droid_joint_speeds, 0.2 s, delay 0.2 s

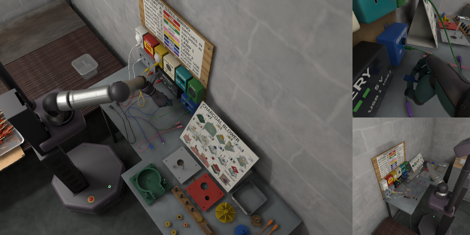R joints 36 73 43 91 57 -67 -3, 644 -175 40, 55 -7 -83, -7 -100 3, 4, tips 18 33 107, 18 59 109, 7 45 63, -10 43 56, -22 42 51. Torso joints 754. Base. Camera 27 -1000 1634, 32 39 -87, 79 -61 1

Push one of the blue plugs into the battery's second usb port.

[0.05, -0.06, 0.00, 0.08, -0.09, 0.15, -0.06, 1.00, 0.000, 0.000, 0.000, -0.002, 0.005, 0.001, 0.000, 0.000, 0.000, 0.000, 0.000, 0.000, 0.000, 0.000, 0.000, 0.000, 0.000, 0.000, 0.00]
